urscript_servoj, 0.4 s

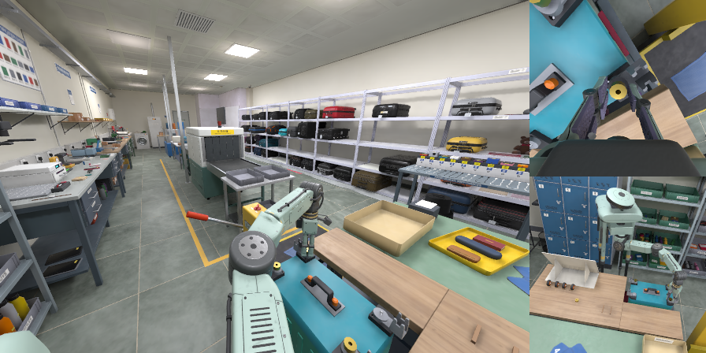R joints -54 103 93 56 -103 -95 -125, 817 291 50, 0 0 -100, 84 55 0, 32. Torso joints 620. Base. Head 37 17. Camera 230 56 536, 76 58 -29, 61 -80 0
servoj([-0.9503, 1.8007, 1.6296, 0.9695, -1.7949, -1.6551, -2.1738])
rq_move(186)
set_torso([0.620])
set_base([0.000, 0.000, 0.0000])
set_head([0.6499, 0.2930])

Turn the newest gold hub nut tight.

servoj([-0.9445, 1.8149, 1.6575, 0.9598, -1.8214, -1.6426, -2.6429])
rq_move(222)
